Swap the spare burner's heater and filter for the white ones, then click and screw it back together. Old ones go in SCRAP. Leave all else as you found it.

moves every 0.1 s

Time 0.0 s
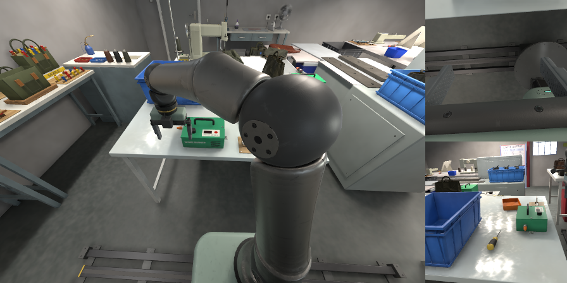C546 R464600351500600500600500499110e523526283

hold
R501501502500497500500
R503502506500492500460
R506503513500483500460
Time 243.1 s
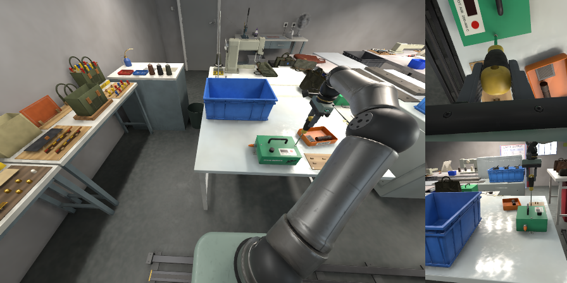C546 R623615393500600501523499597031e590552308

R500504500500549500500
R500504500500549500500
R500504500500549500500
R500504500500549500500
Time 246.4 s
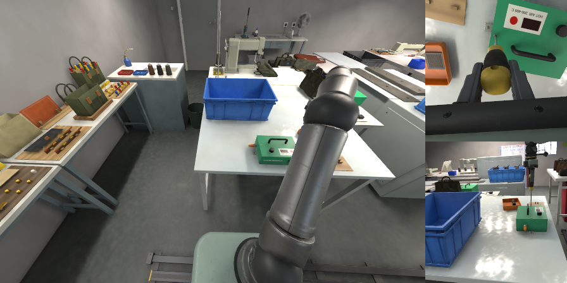C546 R622615393500600499405500468031e570550320

R499498499500453500500
R499499499500443500500
R500500500500441501500
R500499500500441501500e512499492
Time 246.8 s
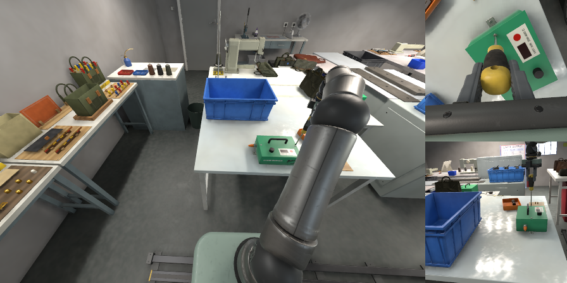C546 R622615393500600499452500412031e573549318

R500499500500442500500
R501500499500442500500
R500500499500441500500
R500500499500441500500
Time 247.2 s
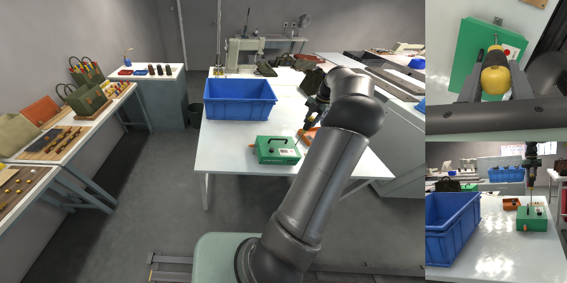C546 R622615393501600500548500412031e577548315

R500500500500441500500
R501500500500441500500
R501500500500441500500
R500500500500441500500
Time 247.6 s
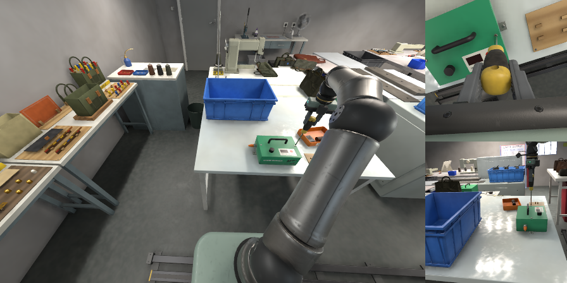C546 R623615393501600500599499483031e581548312

R500500500500441500500
R501500500500441500500e513504494
R501500500500441500500
R501500501500442500500
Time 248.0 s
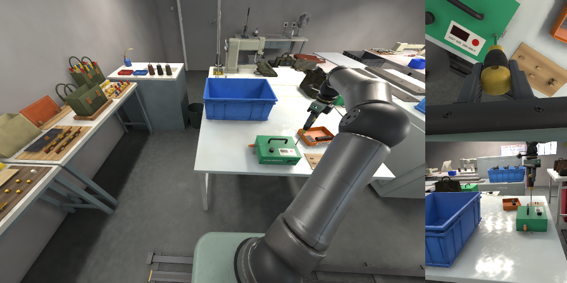C546 R623614393500600501575499566031e586550310

R500499501500441500500
R500500501500441500500
R499500500500441500500
R499500500500441500500
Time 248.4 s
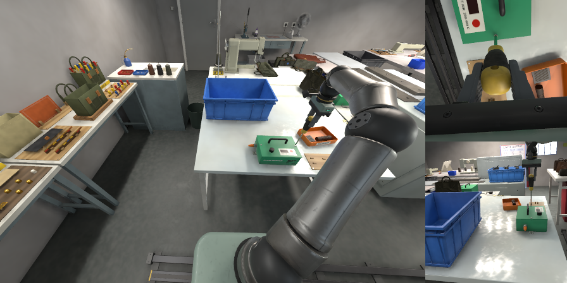C546 R623614393500600500495500600031e590552308

R500500501500445500500
R500502501500466500500
R500504500500492500500
R500504500501522500500
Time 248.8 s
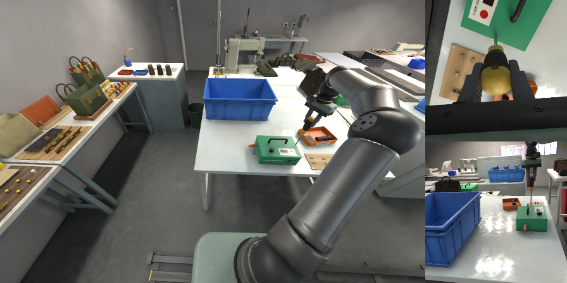C546 R623615393500600500461500592031e592553308

R500504500500546501500e496498501
R500503500500556500500e494497502
R499503500500557500500
R500503500500558500500
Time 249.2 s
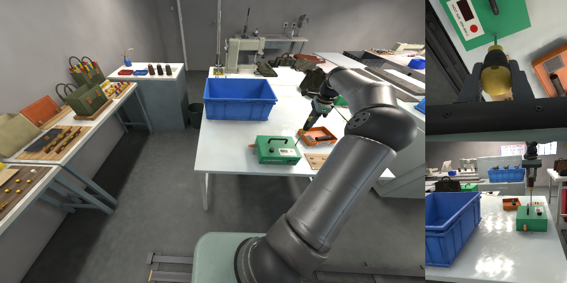C546 R623615393500600501530499595031e589551309

R500503500500558500500
R500503500500558500500
R499503500500558500500
R499503500500558500500
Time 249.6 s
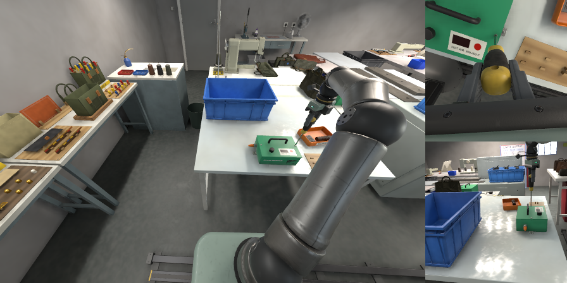C546 R623615393501600501592499539031e585549310

R499503500500558500500
R500503500500559501500
R500503500500559501500
R499503500500558500500
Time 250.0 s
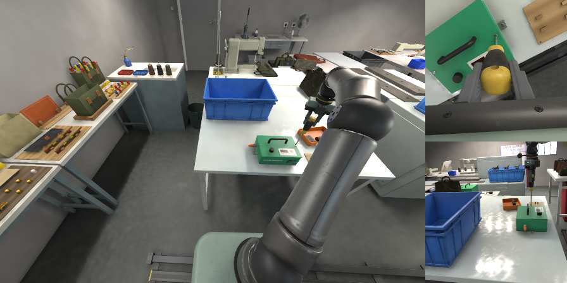C546 R623615393500600500584500445031e580549313

R498503500500558500500
R499503500500558500500
R499503501500558501500e495502506
R500503501499558501500
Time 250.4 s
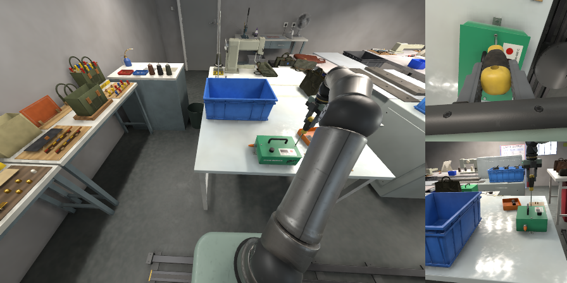C546 R622615393501600500513500401031e576548315

R500503501500558501500
R499503500500558500500
R499503501500558500500
R499503501500558501500
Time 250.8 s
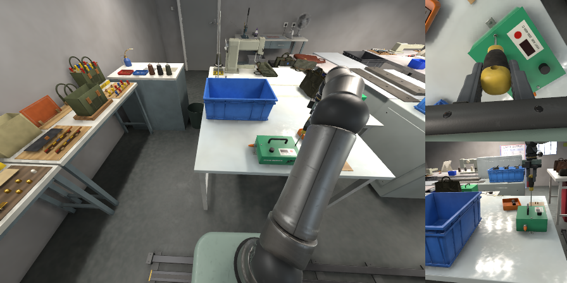C546 R622615393500600500433500426031e572549318

R500503501500558501500
R500503501500558500500
R499503501500554500500
R500503500500534500500
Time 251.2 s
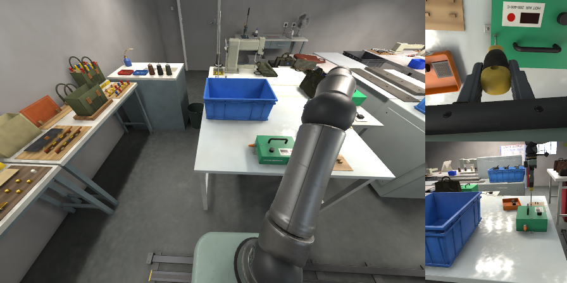C546 R622615393500600500400500496031e569550321

R500503500500513501500
hold
hold
R499500501
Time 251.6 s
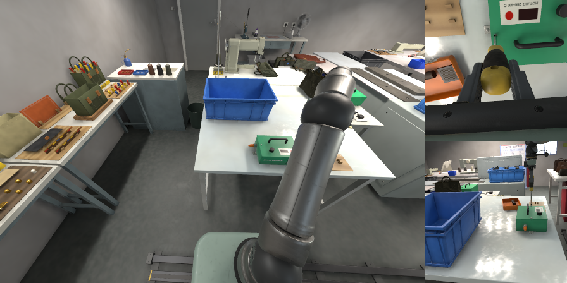C546 R623615393500600500400500501031e568550321

R499498501500496500500
R499498500500475500500
R499498499500453501500
R500499499500444501500
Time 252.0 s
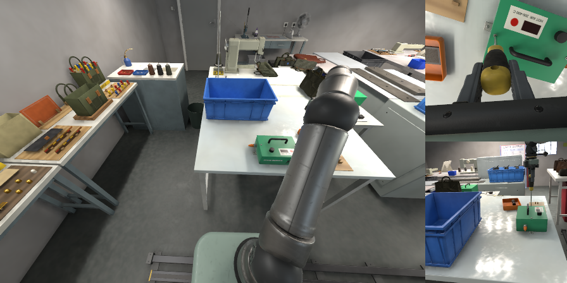C546 R622615393500600499411500454031e570550320

R500500499500442501500
R500500499500441501500e511498492
R500500500500441501500
R500499499500441501500
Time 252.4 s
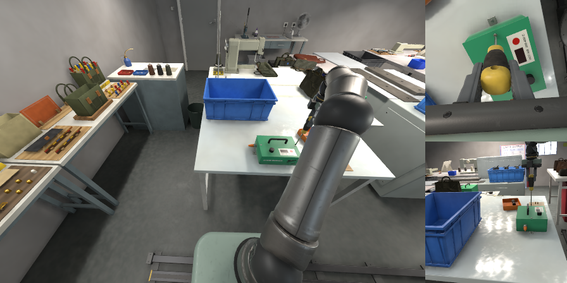C546 R622615393500600499480499402031e574549317

R499500500500441500500
R500500499500442500500
R501500499500441500500
R501500499500441500500
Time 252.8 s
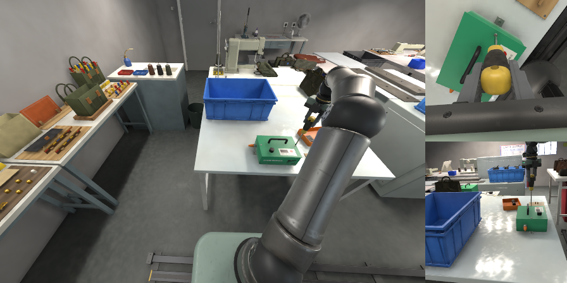C546 R622615392501600500564499423031e577548314

R500500500500441500500
R500500500500442500500
R501500500500442500500e513502493
R501499500500441500500
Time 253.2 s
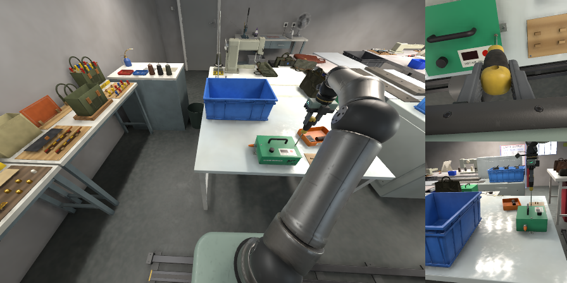C546 R623615392501600500600499501031e582549312

R501499501500441500500
R500500501500441500500
R500501501500441500500
R500500500500441500500
